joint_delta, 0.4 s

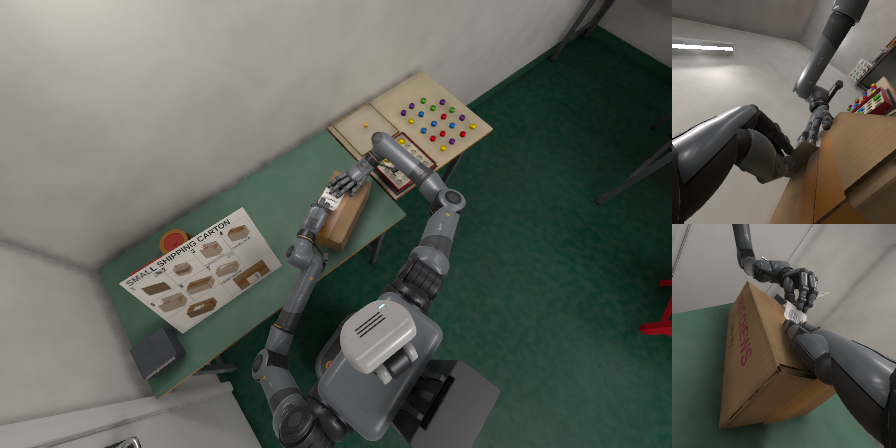R joints 9 75 -8 72 135 -85 -91, 473 -469 852, 10 35 -93, 27 89 37, 31, tips 58 103 74, 34 146 92, 6 155 95, -22 146 91. L joints 40 7 -64 88 3 -9 25, 484 -312 940, 37 -70 -61, -6 63 -77, 1, tips 17 -35 123, 24 -53 124, 6 -53 124, -14 -43 56. Torso joints 605. Base. Camera 112 49 1968, 26 -30 -92, -79 -62 -2

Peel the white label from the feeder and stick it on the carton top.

R501502494506490507504484t499501500i499493508m500497506r500498504 L501500500499501500501509t500505499i500496500m500496500r500500500 B500500500
